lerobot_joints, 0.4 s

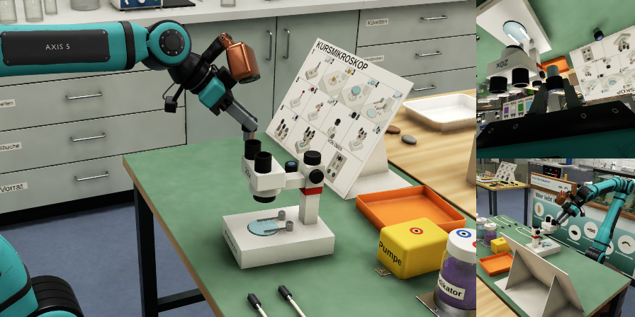R joints 20 -32 127 -21 43 30, 443 -194 237, 56 -46 -69, 63 77 0, 29. Camera -392 -940 685, 66 61 -43, 69 -73 1
{"j1.pos": 19.7, "j2.pos": -32.2, "j3.pos": 126.6, "j4.pos": -21.0, "j5.pos": 42.7, "j6.pos": 29.6, "grip.pos": 26}

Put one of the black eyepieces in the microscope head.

{"j1.pos": 32.8, "j2.pos": -34.3, "j3.pos": 122.5, "j4.pos": -4.0, "j5.pos": 45.4, "j6.pos": 5.8, "grip.pos": 0}
